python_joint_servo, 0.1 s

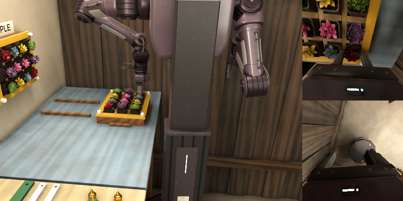R joints -29 5 10 140 24 -113 41, 277 -303 972, 0 0 -100, -93 -36 0, 110. L joints 81 47 -120 117 -59 -22 59, 327 183 865, 0 0 -100, 99 -11 0, 49. Torso joints 834. Base. Camera -1025 164 1411, 92 -3 -40, -2 -100 2
right.servo_j([-0.511, 0.095, 0.170, 2.447, 0.416, -1.980, 0.712])
right.gripper.move(0.110)
left.servo_j([1.405, 0.814, -2.092, 2.039, -1.030, -0.377, 1.038])
left.gripper.move(0.049)
torso.move(0.834)
base.move(0.000, 0.000, 0.000)

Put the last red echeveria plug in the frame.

left.servo_j([1.404, 0.814, -2.092, 2.038, -1.029, -0.376, 1.037])
left.gripper.move(0.052)
